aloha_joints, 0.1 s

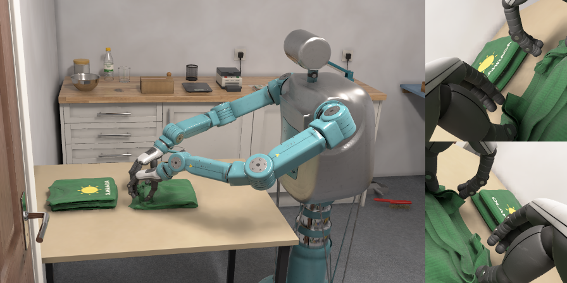R joints 69 17 -67 61 42 -37 22, 694 -62 42, 23 12 -97, 87 43 26, 31, tips 15 24 124, 21 70 125, 4 69 125. L joints 67 13 -61 58 38 -39 19, 703 59 41, 23 -10 -97, -88 41 -25, 30, tips 15 -24 124, 21 -69 125, 4 -69 125. Torso joints 273. Base. Camera 776 1661 856, -19 -92 -35, -98 18 5
[1.166, 0.228, -1.059, 1.010, 0.664, -0.685, 0.328, 0.31, 0.015, -0.024, 0.124, 0.021, -0.069, 0.125, 0.004, -0.069, 0.125, 1.198, 0.290, -1.164, 1.073, 0.726, -0.652, 0.380, 0.32, 0.015, 0.024, 0.124, 0.021, 0.070, 0.125, 0.004, 0.069, 0.125, 0.273, 0.000, 0.000, 0.000]

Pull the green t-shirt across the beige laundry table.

[1.149, 0.222, -1.046, 0.982, 0.628, -0.591, 0.329, 0.31, 0.015, -0.024, 0.124, 0.021, -0.070, 0.126, 0.004, -0.069, 0.125, 1.179, 0.286, -1.149, 1.046, 0.681, -0.563, 0.385, 0.32, 0.015, 0.023, 0.125, 0.021, 0.070, 0.125, 0.004, 0.069, 0.125, 0.273, 0.000, 0.000, 0.000]
